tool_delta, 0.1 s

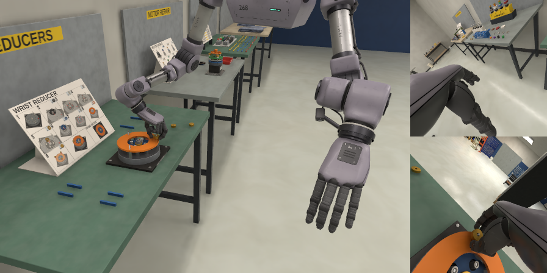R -199 598 1153, 0 100 0, 100 0 -3, 25, tips 15 27 125, 22 68 125, 5 67 126, -11 40 66, -27 38 60. L 251 392 474, 0 100 0, 57 0 82, 96, tips 15 12 123, 26 -105 124, 5 -106 125, -16 -106 122, -40 -102 103. Base. Camera 692, 1 46 89, 100 -3 0

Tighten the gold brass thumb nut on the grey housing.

R500500500500500505492t500505499i500496500m500494499r500500500l500500499 L500500500 B500500500
